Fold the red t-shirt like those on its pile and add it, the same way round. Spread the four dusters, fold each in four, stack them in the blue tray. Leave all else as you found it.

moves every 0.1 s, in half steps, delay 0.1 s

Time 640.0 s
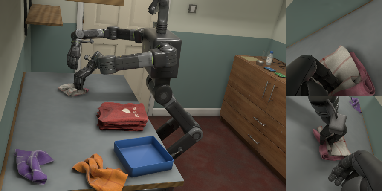C524 R409678731500600494507494400020t515530625i521564625m504564625r488565622l473567610e461629809 L423694688490599490571514570007t515469625i521446627m504448626r487452622l473451609e471634637

L503502499t502478493i499512495m500506497
L503502499t504467487i498516492m501508496
Lt504465485i498518492m501509496
Li497516492m501508496r501502499
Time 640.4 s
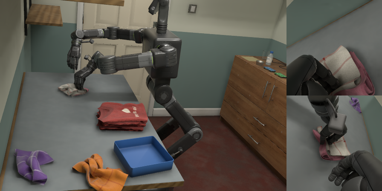C524 R410678731500600494507494400020t515530625i521564625m504564625r488565622l473567610e461629809 L423694688490599490571513569002t516467625i524451625m504449625r486451622l473451609e471634637

Li494515493
Lt503466485i497517492m501509496
hold
Lt503466485
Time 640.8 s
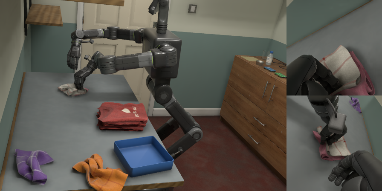C524 R410678731500600494507494400020t515530625i521564625m504564625r488565622l473567610e461629809 L423694688491599490571513569002t516466625i523450625m505450625r487451622l473451609e471634637

hold
Li497518492
hold
L501496498
L502490497t504465485m499510496
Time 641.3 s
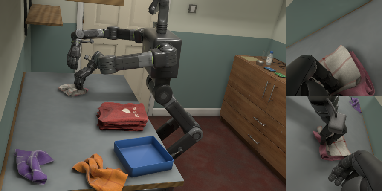C524 R410678731500600494507494400020t515530625i521564625m504564625r488565622l473567610e461629809 L423694688490599491571513569001t515467625i521451625m505450625r487451622l473451609e471634637

L500486496
L500478496t504464484i498518491
L500472496t504463484m503510495
L500470496i498519491
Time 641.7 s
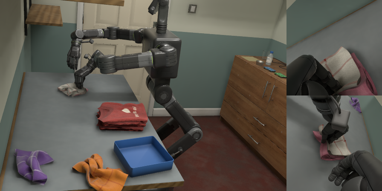C524 R409678731501600494507494400020t515530625i521564625m504564625r488565622l473567610e461629809 L423692688491599490571513570001t515467625i521451625m502451626r487452622l473451609e471633636

L499470495
L497472494
L495474492
L495478492
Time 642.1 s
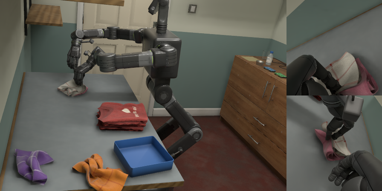C524 R409678731500600494507494400020t515530625i521564625m504564625r488565622l473567610e461629809 L422686687491599490571513570001t516466625i521451625m508451626r487452622l473451609e470630635

L497482494
hold
hold
L501498498
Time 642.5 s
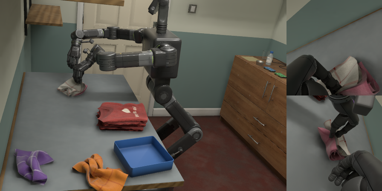C524 R409678731501600494507494400020t515530625i521564625m504564625r488565622l473567610e461629809 L421683686491599490571514570001t516466625i521451625m508451626r487452622l473451609e470629634

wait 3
L499488495503500499500
L493476491
L491468488504498498500e499478490
L491464488505498496500e499476490
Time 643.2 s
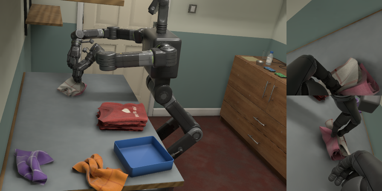C524 R409678731501600494507494400020t515530625i521564625m504564625r488565622l473567610e461629809 L420680685491599492571512570001t516466625i521451625m508451626r487452622l473451609e470627633

L489460484506498494500e500476488
L489458484506498494500
L488456481508496495500
L489454479508496495500
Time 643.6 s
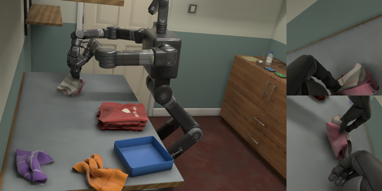C524 R409678731500600494507494400020t515530625i521564625m504564625r488565622l473567610e461629809 L417673682495600495570507571001t516466626i521451625m508451626r487452622l473451609e470622630

L488454477506496494500e502464489
L490454478505496496500e502452489
L492454479504498498500e504456486
L496458479
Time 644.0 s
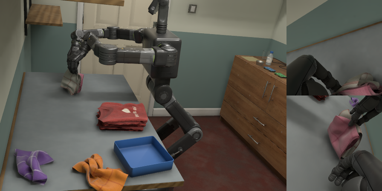C524 R409678731500600494507494400020t515530625i521564625m504564625r488565622l473567610e461629809 L415665679498600499568502573001t516466626i521451625m508451626r487452622l473451609e471616628

L499460478501498498500
L499462478e506470490
L501468482e507462492
L502472485e508464491
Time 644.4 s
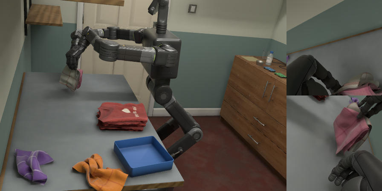C524 R409678731500600494507494400020t515530625i521564625m504564625r488565622l473567610e461629809 L413656674500600500567500574001t516466626i521451625m508451626r487452622l473451609e472608625

L503484490
L503492495
hold
hold
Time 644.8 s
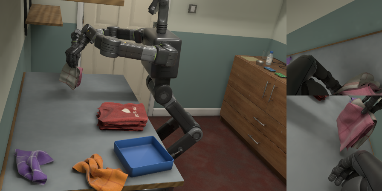C524 R409678731501600494507494400020t515530625i521564625m504564625r488565622l473567610e461629809 L414654673500600500567500574001t516466626i521451625m508451626r487452622l473451609e473606624

hold
hold
hold
hold
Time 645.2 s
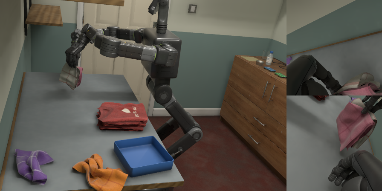C524 R409678731501600494507494400020t515530625i521564625m504564625r488565622l473567610e461629809 L414654673500600500567500574001t516466626i521451625m508451626r487452622l473451609e473606624

hold
R506490501498506496500t500496500i500504500m500504500r500504500l500505500 L504496498500504500500
R511482504494512490500t500490500i500510500m500510500r500510500l500510500 L505492499500510500500
R515476506491516488500t500488500i500511500m500512500r500511500l500511500 L506488497500512500500
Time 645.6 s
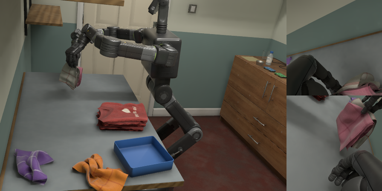C524 R410677731502600493504493400023t515528625i521566625m504566625r488567622l473569610e462629811 L414654673500600500568500573001t516466626i521451625m508451626r487452622l473451609e473606623

R516476505491518488500 L508488498502512501500
R515474506490520485500 L509488496502514501500
R514474504489522484500m500501500 L508488495500514500500
R514472504489524484500 L508486495500516500500
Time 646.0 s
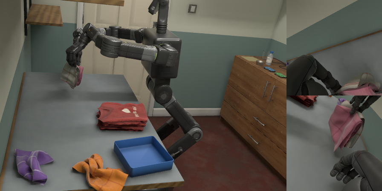C524 R413672732511598485490487401044t515517625i521576625m504577625r487577622l473578610e465628815 L415652673499600501575500566001t516466626i521451625m508451626r487452622l473451609e474605620

R515470502488524481500 L509486496500516500500
R513470501488524481500 L509486496500518500500
R512470500486526480500 L509486496500518500500
R513470498486526480500 L509484496500518500500
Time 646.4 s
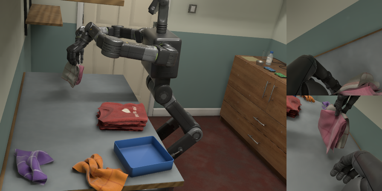C524 R416666732519595474471481406044t515517625i521576625m504577625r487577622l473578610e469627819 L416649672500600500582500557001t517466626i521451625m508451626r487452622l473451609e476604616

R513470498486528480500 L509484496500518500500
R512470495487528478500 L509484496500520500500
R510470494485528477500 L510484494500520500500
R508470491484528479500 L512484495502520501500
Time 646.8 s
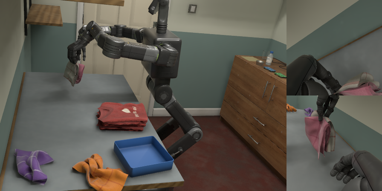C524 R418661731527588461450478416044t515517625i521576625m504577625r487577622l473578610e474626823 L417647672500600500589500545001t517466626i521450625m508451626r487453622l473451609e478603612

R509472489484528479500 L510484494502518501500
R509472485485528477500 L509484496500520500500
R508474479487530478500 L509482496500520500500
R508474470486528480500 L511484497500520500500e512490484
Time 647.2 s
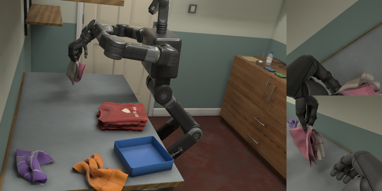C524 R419655728530579446431479431044t515517625i521576625m504577625r487577622l473578610e477625825 L419644671500600500595500533001t517466626i521450625m508451626r487453622l473451609e481603608

R510474464486528480500e502486504 L510484494500518500500
R509476461486528480500 L510484494500518500500
R508476458486526480500 L509484496502518501500
R509478454488526481500 L509486496500518500500
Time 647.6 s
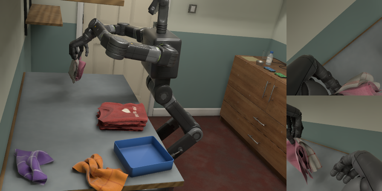C524 R420650721528569433416484448044t515517625i521576625m504577625r487577622l473578610e477622825 L421641670500600500598500520001t517466626i521450625m508451626r487453622l473451609e483601605

R508478451488524481500 L509486496500516500500
R508480451487524483500 L508486495500516500500
R508482451489522484500 L508488495500516500500
R508482451490520485500 L508488498500514500500
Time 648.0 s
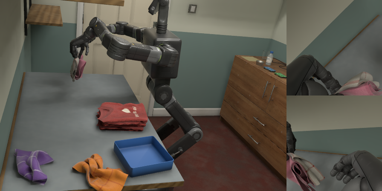C524 R421646711524559423407491464044t515517625i521576625m504577625r487577622l473578610e473620823 L422639670500600500600500508001t517466626i521450625m508451626r487453622l473451609e485601602

R506484455490520485500 L508488498502512501500
R506488459490518485500 L506488497502512501500
R505488464491516488500 L506492497500510500500
R504492477 L505494499500506500500
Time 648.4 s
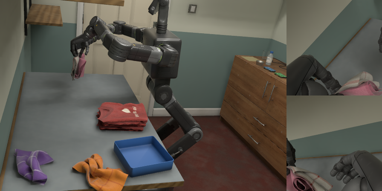C524 R422643702519551416403499477044t515517625i521576625m504577625r487577622l473578610e468621819 L423637669500600501600500499001t517466626i521450625m508451626r487453622l473451609e486601600

R503494490
R501496498500502500500
hold
hold
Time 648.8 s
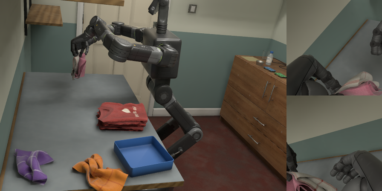C524 R422642700518550415402500480044t515517625i521576625m504577625r487577622l473578610e468622818 L423636670500600500600500497001t517466626i521450625m508451626r487453622l473451609e487602600

hold
hold
hold
R504498498
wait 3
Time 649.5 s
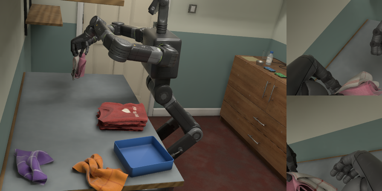C524 R422642700518550415402500480044t515517625i521576625m504577625r487577622l473578610e468622818 L423636670500600500600500497001t517466626i521450625m508451626r487453622l473451609e487602600

hold
R496504495502500501500t500495500i500506500m500505500r500505500l500506500
R491508492503500502500t500489500i500511500m500511500r500511500l500512499
R486512492504502500500t500485500i500516500m500515500r500516500l500515498
R486512492506502501500t500482500i500517500m500517500r500516500l500514496e488496488
R485514491506502501500t500482499i500517499m500517500r500516500l500512495
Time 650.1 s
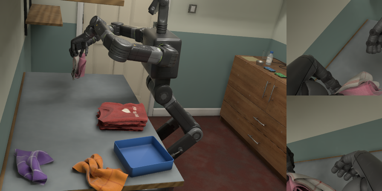C524 R420644699517552416402500480064t515508625i521587626m504587625r487587622l473590609e466622817 L423636670500600500600500497001t517466626i521450625m508451626r487453622l473451609e487602600

R486516489506502501500t500486498i500513499m500514500r500514500l499510495
R486518489508504502500m500509500
R485518491508504502500
R485518491508504502500l500502499
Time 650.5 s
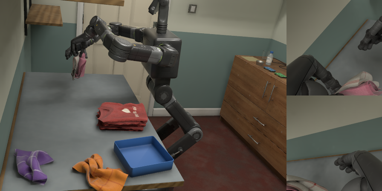C524 R416649697515556419402500482096t515489623i521604625m504606626r487606622l472603603e463623813 L423636670500600500600500497001t517466626i521450625m508451626r487453622l473451609e487601600

R485520491508504502500
R487518490508502502500
R490518489506502501500
R493518489
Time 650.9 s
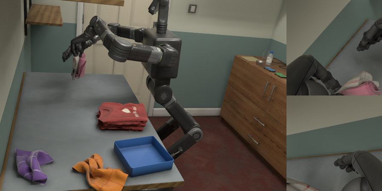C524 R412653696513560421401500484096t515488623i521604625m504606626r487606622l472604602e461624810 L423636670500600500600500497001t517466626i521450625m508451626r487453622l473451609e487601600

R496518486
R500516484
R501516482
R504514481
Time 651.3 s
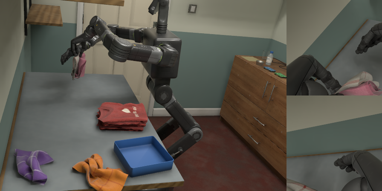C524 R411657693512561422401500485096t515488623i521604625m504606626r487606622l472605602e458627807 L423636670500600500600500497001t517466626i521450625m508451626r487453622l473451609e487601600

R503512483
hold
hold
hold
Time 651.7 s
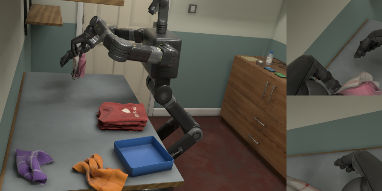C524 R411659690512561422401500485096t515488623i521604625m504606626r487606622l472605602e458628805 L423636669500600500600500497001t517466626i521450625m508451626r487453622l473451609e487601600

hold
R503498499
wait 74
R504508486502500501500
R505516475503500499500e487510478
R506516474e487508478
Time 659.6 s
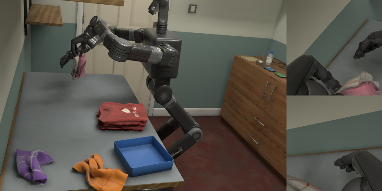C524 R411661688512562422401500485096t515488623i521604625m504606626r487606622l472605602e456630803 L423636670500600500600500497001t517466626i521450625m508451626r487453622l473451609e487601600

R504510481e491506483
R504506486e494508487
R503506488e494508487
R503506488e494506487
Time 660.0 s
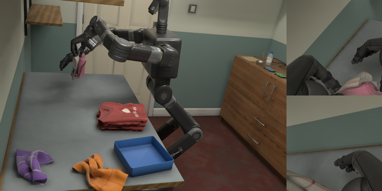C524 R412663685512562423401501485096t515488623i521604625m504606626r487606622l472605602e455631801 L423636669500600500600500497001t517466626i521450625m508451626r487453622l473451609e487601600

R503506488
R509504489
R512500491
R516496493
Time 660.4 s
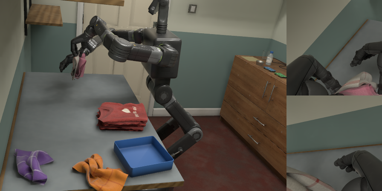C524 R412665683512562422401501485096t515488623i521604625m504606626r487606622l472605602e454632799 L423636669500600500600500497001t517466626i521450625m508451626r487453622l473451609e487601600

R517496494
R517498494
R515498495
hold
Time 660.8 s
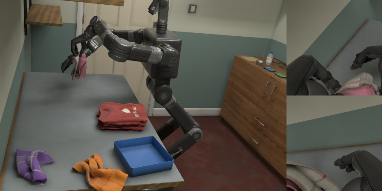C524 R415665682512562422401501485096t515488623i521604625m504606626r487606622l472605602e454633799 L423636669500600500600500497001t517466626i521450625m508451626r487453622l473451609e487601600

R505496499
hold
hold
hold
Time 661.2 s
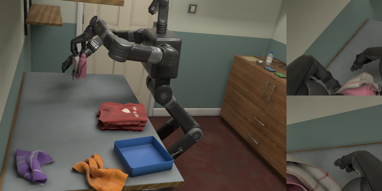C524 R416664682512562422401500485096t515488623i521604625m504606626r487606622l472605602e454633799 L423636669500600501600500497001t517466626i521450625m508451626r487453622l473451609e487601600

hold
hold
hold
hold
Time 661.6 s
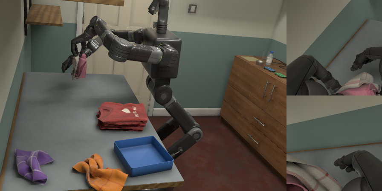C524 R416664682512562422401500485096t515488623i521604625m504606626r487606622l472605602e454633799 L423636669500600500600500497001t517466626i521450625m508451626r487453622l473451609e487601600

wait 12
R498498511499500502500
R496498523
R493494531
R494492534
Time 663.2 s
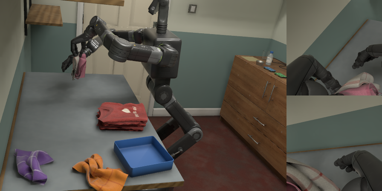C524 R415664685512562422401500485096t515488623i521604625m504606626r487606622l472605602e456633802 L423636669500600501600500497001t517466626i521450625m508451626r487453622l473451609e487601600

R496490535
R496490537t500508502i500498501m500497500r500498500l500498501
R501490538504502500500t500514502i500492501m500492500r500492500l500494503
R504490540509504501500t500516501i500489500m500488500r500489500l500492504
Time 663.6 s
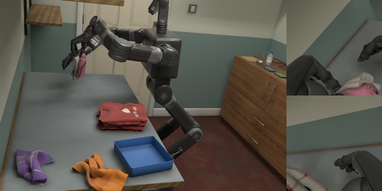C524 R414663692511562422401500485096t515492624i521603625m504605626r487605622l472603603e459631806 L423636669500600501600500497001t517466626i521450625m508451626r487453622l473451609e487601600

R509490547512504503500t500512500i500489500m500489500r500489500e519472530
R511488553512504503500t500509500i500491500m500489500r500489500l501496502
R511486560515504502500t500505500i500496500m500489500r500489500l501493503
R512488563518504501500i500497500m500495500r500496500l501491503
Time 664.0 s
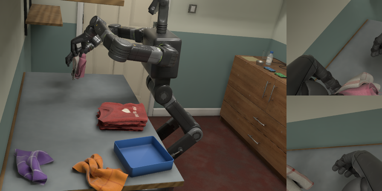C524 R415661704508569428401500489065t515508625i521588626m504588626r487589622l472595607e465624815 L423636669500600501600500497001t517466626i521450625m508451626r487453622l473451609e487601600

R511486564518504501500i500497500m500496500r500496500l500492502
R512488563517504503500i500501500m500499500
R512488563515504502500t500506500i500499500m500498500
R512488558515504502500t500499500i500501500m500500499
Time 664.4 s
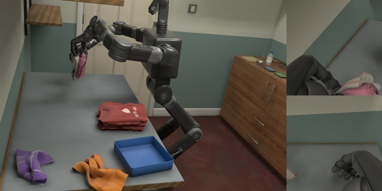C524 R417659718505577437400500492061t515510625i521587626m504585626r488585622l472587609e472620822 L423636670500600500600500497001t517466626i521450625m508451626r487453622l473451609e487601600

R510488550513502501500t500504500i500497500m500498500
R509490540512502500500t500497500m500499500
R506494522m500500501
R503496506m500501500
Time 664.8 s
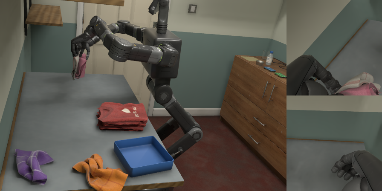C524 R418658726504582442400500494058t515511625i521585626m504584625r488585622l472587609e477619826 L423636670500600500600500497001t517466626i521450625m508451626r487453622l473451609e487601600

R501498498502500501500
hold
hold
B500504500
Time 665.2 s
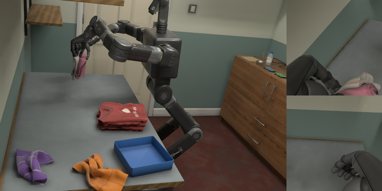C524 R418658726503582443400500494060t515509625i521584626m504585625r488585622l472587609e477619826 L423636670500600500600500497001t517466626i521450625m508451626r487453622l473451609e487601600

B500516500
R505496496 B500532500
B500545500
L506498482 B500551500
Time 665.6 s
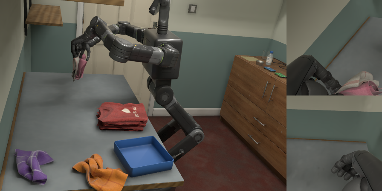C524 R421658715503582443400500494060t515509625i521584626m504585625r488585622l472587609e480618814 L426636658500600500600500497001t517466626i521450625m508451626r487453622l473451609e490602587

B500550500
B500542500
B500529500
B500513500
